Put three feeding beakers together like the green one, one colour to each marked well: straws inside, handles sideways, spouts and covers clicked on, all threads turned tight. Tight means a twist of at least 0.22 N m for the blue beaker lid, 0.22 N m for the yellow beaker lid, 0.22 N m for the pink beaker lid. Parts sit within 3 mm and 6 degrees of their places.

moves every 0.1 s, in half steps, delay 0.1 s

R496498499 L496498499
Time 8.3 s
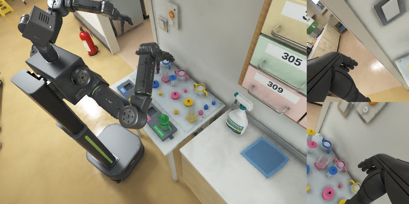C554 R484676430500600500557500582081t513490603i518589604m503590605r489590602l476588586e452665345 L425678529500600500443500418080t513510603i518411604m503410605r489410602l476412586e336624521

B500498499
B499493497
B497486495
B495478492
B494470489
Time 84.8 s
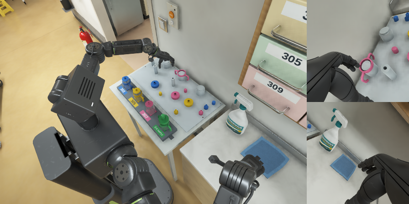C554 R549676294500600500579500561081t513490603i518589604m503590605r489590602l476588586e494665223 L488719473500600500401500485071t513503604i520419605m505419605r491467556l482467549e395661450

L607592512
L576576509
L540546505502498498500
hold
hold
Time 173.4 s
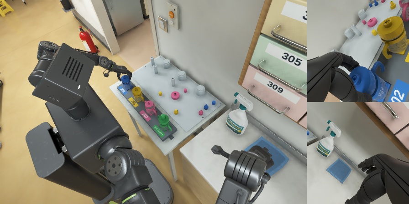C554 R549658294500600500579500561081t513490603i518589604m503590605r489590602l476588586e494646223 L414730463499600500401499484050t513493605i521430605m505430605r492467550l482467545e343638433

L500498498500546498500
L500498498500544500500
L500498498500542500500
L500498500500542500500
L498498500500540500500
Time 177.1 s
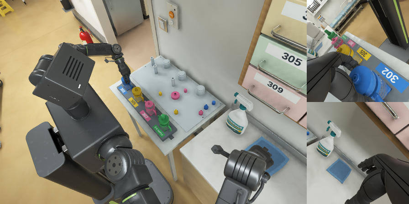C554 R549658294500600500579500561081t513490603i518589604m503590605r489590602l476588586e494646223 L415730463500600500448500585061t511498604i521425605m505425605r492465548l482465543e360651442

L498498498500404498500t501500500i499499500m500499500r500501504l500501503
L498498498500414498500t501498500m500501500l500500502
L498498498498432500500r500500502l501500501
L498498498498456500500i500501500l500500501
Lr500500502l500500501
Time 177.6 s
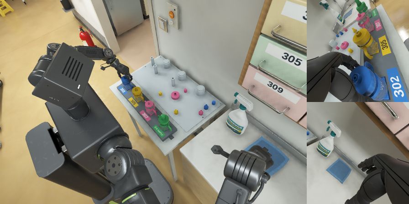C554 R549658294500600500579500561081t513490603i518589604m503590605r489590602l476588586e494646223 L414730463500600500409500542064t513499604i520422605m505423605r492466553l482467547e349645437

L498498498500492498500l500500501
Lr500500502l500500501
Ll500500501
Ll500500501
Lt500493500i500505500m500505500l501500502
hold
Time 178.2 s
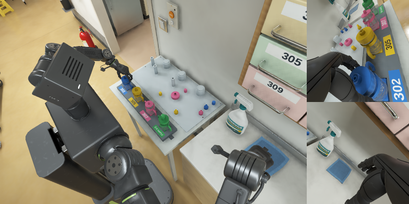C554 R549658294500600500579500561081t513490603i518589604m503590605r489590602l476588586e494646223 L414730463500600500407500536063t513499604i520423605m505423605r492466555l482467549e347644436

Li500505500m500505500
L500500500500502500500t500499500i500505500m500505500
L500500500500508500500t500498500i500501500m500501500
L500500500500520500500t500485499i499506500m500505499r500500499l500500499
L498500500500532500500t501472496i499511500m500511498r500500497l500500498
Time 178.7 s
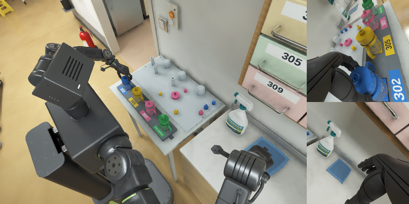C554 R549658294500600500579500561081t513490603i518589604m503590605r489590602l476588586e494646223 L414730463500600500407500537054t513495604i520428605m505428606r492466555l483467550e348644436

L498500500500540500500t502464492i499517498m500516496
L498500498500544500500l500500498
L500500498502544500500i499519498m500517496r500500498l501500498
L500500498502544500500m500517496r500500498
L498500498500544500500t501466491r500500498l500500498
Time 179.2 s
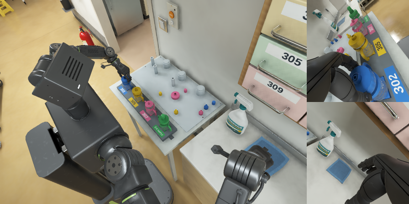C554 R549658294500600500579500561081t513490603i518589604m503590605r489590602l476588586e494646223 L414730463500600500420500560050t514491604i520428605m505429605r492466552l482467547e351647438

L498500498500544500500
L498500498500544500500r500500498l500500498
L498500498500546500500
L498502498500546500500e535508518
L498502498500540500500t497466491r499499498l500499499
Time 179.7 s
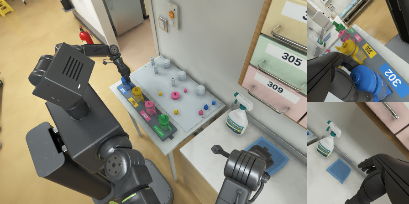C554 R549658294500600500579500561081t513490603i518589604m503590605r489590602l476588586e494646223 L415730463500600500441500581050t516491605i520428605m504429605r492466549l482467545e356650441

L496500497500532500500
L496500497500524500500t493466491m501515497l500499499
L498500500500492500500
Lt490466491r500499499l500499499
hold
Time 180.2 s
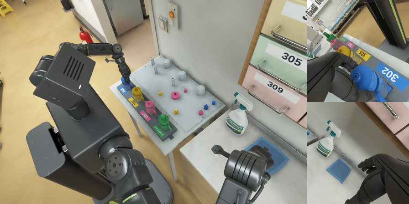C554 R550658294500600500579500561081t513490603i518589604m503590605r489590602l476588586e494647223 L415730464501600500457500590049t519491604i519428605m503430605r491466548l482466544e360650443

hold
hold
Lt495482498i500510500m501508499
Lt501500500i499500500m500501500
Lt500501500i500499500m500499500
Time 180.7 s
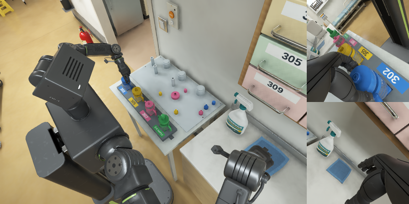C554 R549658294500600500579500561081t513490603i518589604m503590605r489590602l476588586e494647223 L415730464500600500451500587050t516491605i519427605m504429605r492465547l482465543e359650442

L498496498t500501500i500498500m500498500
L498482500t499501500i500498500m500498500
L498466498t500502500i500498500m500497500
L500456498t499509499i501492500m501492500r500500501l500501503
L507454495500498500500t498513500i501488500m501488500r500501505
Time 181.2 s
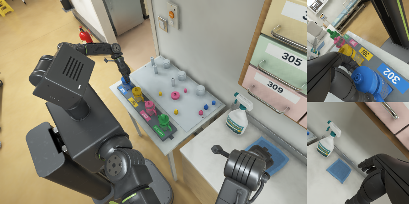C554 R549657294500600500579500561081t513490603i518589604m503590605r489590602l476588586e494647223 L415728464501600500452500588056t516494605i519424605m503426605r492465547l482465543e358649442

L535466488500494500500t497514499i501488499m501486500l501502505
L569480477500488500500l500500503
L605494465500482500500m501496499l500500502
L629498457500476500500i500501500r500500502l500500501
L642498451500474500500l500500501
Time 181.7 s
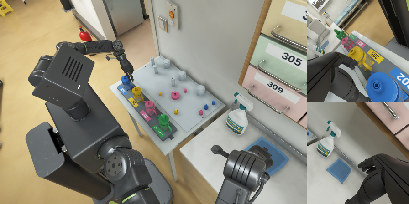C554 R549657294500600500579500561081t513490603i518589604m503590605r489590602l476588586e494647223 L424722461500600500447500585080t513510604i520412605m505411605r492466552l482466548e360649443

L647496448500474498500
L649496448500474498500r500500502l501500501
L648496450500474498500e590516519
L650498450500472498500e599514517
L648502450500472498500l500501501e606514512
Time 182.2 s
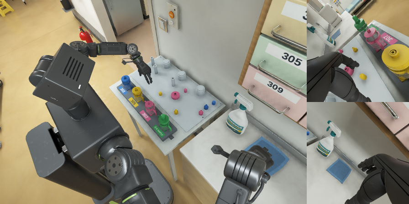C554 R549657294500600500579500561081t513490603i518589604m503590605r489590602l476588586e494647223 L453722451499600500433499574080t513510603i519416606m505411605r492466555l482467549e375653447

L650520450500472498500e615520505
L648542450500474498500
L642578453500474498500
L629604457500476498500
L593602467500482498500
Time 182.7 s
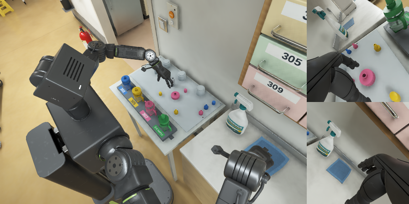C554 R549658294500600500579500561081t513490603i518589604m503590605r489590602l476588586e494647223 L484728441499600500420500560080t513510603i519416606m505411605r492466555l482468550e398658448

L556578479
L524546490
hold
hold
hold
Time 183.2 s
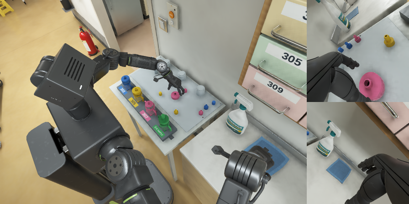C554 R550658294500600500579500561081t513490603i518589604m503590605r489590602l476588586e494647223 L497742437500600499416500554080t513510603i519416606m505411605r492466555l482468550e412667442

hold
hold
L494518497t499496501i500502499m500506500
L493536495
L493546495t500496501m500506501e513522486
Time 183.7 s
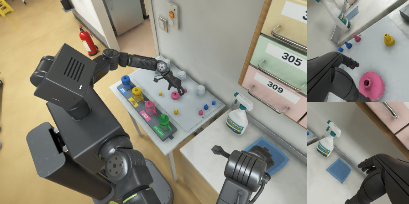C554 R550658294500600500579500561081t513490603i518589604m503590605r489590602l476588586e494647223 L497743437500600500416500554080t513509604i520415606m505413605r492466555l482468550e412668442

L496542497t500494501i501504500m500506501
L498530500t500495500i501506500m500506500
Lt500496500i500506501
L498506500t500497500i500505500m500505500
Lt500496500i500505500m500505500
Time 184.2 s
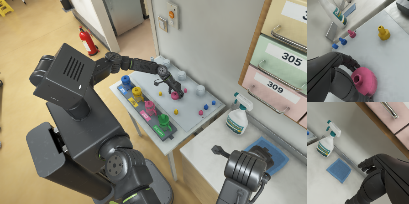C554 R550658294500600500579500561081t513490603i518589604m503590605r489590602l476588586e494647223 L496751436500600500416500554066t513501605i520423605m505422605r492466555l482468550e414672440

Lm500505500
Lt500497500i500505500m500505500
Lt500497500i500505500m500505500
Lt500497500i500505500m500505500
Lt500502500i499500500m500505500
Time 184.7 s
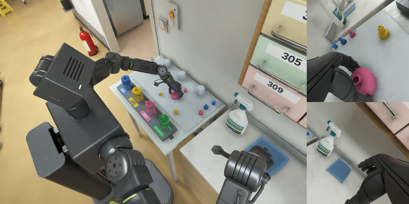C554 R550658294500600500579500561081t513490603i518589604m503590605r489590602l476588586e494647223 L496751436500600500416500554055t513497605i520430605m505429605r492466555l482468550e414672440

L498500500502498498500t500496500i500502500m500502500
Lt500486500i499505500m500504499r500500498l501499498
L496498499500500500500t501476498i499510499m500507498
L496490499i499510499m500509498r500500498
L496478499t501478498i499512499m500511498r500500498l500500498
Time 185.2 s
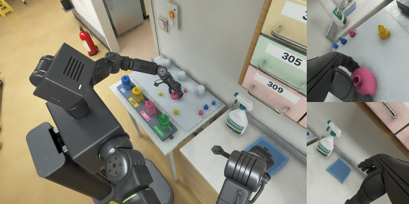C554 R550658294500600500579500561081t513490603i518589604m503590605r489590602l476588586e494647223 L496751436500600501415500553052t513496605i520431605m505431605r492466554l482467549e414672440

L487448492500498500500m500512498r500500498l500500498
L467410478500496500500r500500498
L444376462500494500500r500500498l500500498e425408546
L422356446500490500500
L406362433498488500500i499512498r500500498l500500498
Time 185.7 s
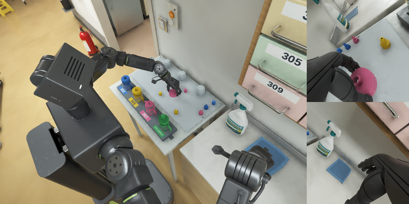C554 R550658294500600500579500561081t513490603i518589604m503590605r489590602l476588586e494647223 L493739434500600501415500552051t513495605i520432606m505431605r492466551l482467546e407663445

L399384426498488500500
L397418424498488500500
L399454424498488502500r500499498l500499499
L401478426498488502500
L403492427498488502500
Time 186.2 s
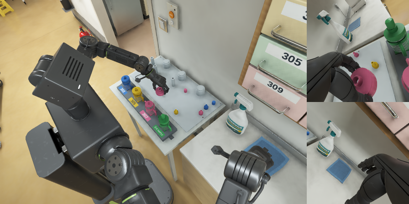C554 R549658294500600500579500561081t513490603i518589604m503590605r489590602l476588586e494646223 L474718420501600501411500545051t513496605i520432605m505432605r492466549l482466544e386649449

L415498437498490500500
L435500450498492500500
L459500469
L478500484
hold
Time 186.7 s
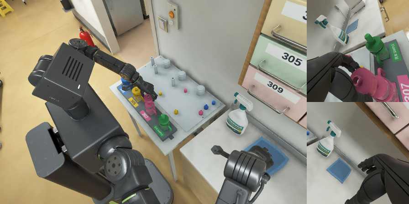C554 R549657294500600500579500561081t513490603i518589604m503590605r489590602l476588586e494646223 L458717408501600500408501538051t513496605i520432605m505432605r492465548l482466544e373649447

hold
hold
hold
hold
L499532496e514510502
